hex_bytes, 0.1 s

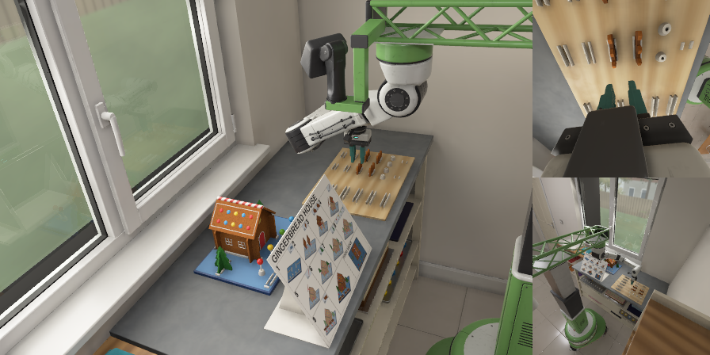R 258 955 1656, 0 100 -1, 92 0 -39, 26. Base. Camera 1052, -6 52 85, 99 11 0

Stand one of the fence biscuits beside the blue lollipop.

92C8617FC7FC80B825B7F800800800
